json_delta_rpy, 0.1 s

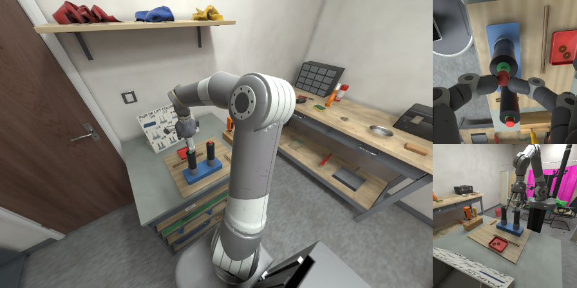R 542 -109 1122, 0 0 -100, 98 -21 0, 11, tips 0 -21 159, 30 102 173, 0 14 160, -30 102 173. Camera 6 107 1657, 59 -44 -68, -60 -80 0

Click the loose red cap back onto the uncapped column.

{"arm": {"position": {"x": 0.3, "y": -0.4, "z": -6.1}, "grip": 0.00, "thumb": {"thumb_x": 0.0, "thumb_y": 2.0, "thumb_z": -1.4}, "index": {"index_x": 0.0, "index_y": -2.4, "index_z": 1.2}, "middle": {"middle_x": 0.0, "middle_y": -2.6, "middle_z": -2.0}, "ring": {"ring_x": 0.0, "ring_y": -2.4, "ring_z": 1.2}}}
